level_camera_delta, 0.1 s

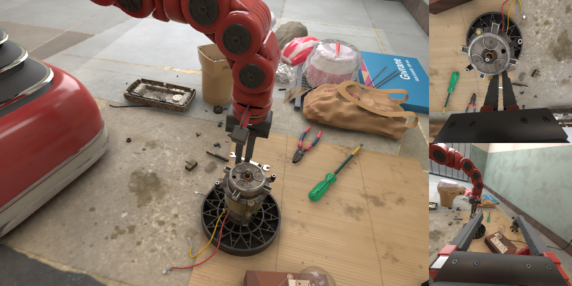R -110 183 0, 76 7 65, 65 -21 -73, 80. L 71 427 376, 0 100 1, -98 0 22, 7. Camera 572, 2 70 71, 100 -2 0

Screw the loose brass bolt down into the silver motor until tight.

R500500500500500500500 L501500499499513500515
